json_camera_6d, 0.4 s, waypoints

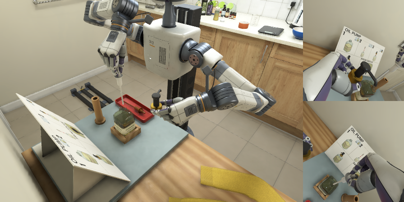R -122 -105 692, 1 79 61, -45 55 -70, 3, tips 15 34 124, 16 59 125, 7 46 63, -10 42 56, -22 41 51. L 21 22 670, -75 -2 66, 58 -50 64, 21, tips 14 -22 124, 15 -70 125, 6 -45 62, -10 -43 56, -22 -42 51. Base. Camera 678, -1 -79 -61
{"right": {"position": [-0.122, -0.105, 0.692], "rotation": [0.892, 0.271, -0.362, -0.452, 0.550, -0.702], "gripper": 0.003, "thumb": [0.015, 0.034, 0.124], "index": [0.016, 0.059, 0.125], "middle": [0.007, 0.046, 0.063], "ring": [-0.010, 0.042, 0.056], "little": [-0.022, 0.041, 0.051]}, "left": {"position": [0.021, 0.022, 0.670], "rotation": [-0.323, -0.864, -0.387, 0.576, -0.504, 0.644], "gripper": 0.021, "thumb": [0.014, -0.022, 0.124], "index": [0.015, -0.070, 0.125], "middle": [0.006, -0.045, 0.062], "ring": [-0.010, -0.043, 0.056], "little": [-0.022, -0.042, 0.051]}, "base": [0.000, 0.000, 0.000]}

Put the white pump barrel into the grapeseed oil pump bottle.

{"right": {"position": [-0.121, -0.025, 0.753], "rotation": [0.892, 0.271, -0.362, -0.452, 0.541, -0.709], "gripper": 0.000, "thumb": [0.017, 0.044, 0.121], "index": [0.018, 0.048, 0.122], "middle": [0.006, 0.045, 0.063], "ring": [-0.011, 0.042, 0.057], "little": [-0.021, 0.041, 0.051]}, "left": {"position": [0.022, 0.023, 0.670], "rotation": [-0.322, -0.864, -0.388, 0.576, -0.504, 0.644], "gripper": 0.006, "thumb": [0.015, -0.038, 0.121], "index": [0.017, -0.054, 0.121], "middle": [0.006, -0.044, 0.063], "ring": [-0.011, -0.043, 0.055], "little": [-0.021, -0.041, 0.051]}, "base": [0.000, 0.000, 0.000]}
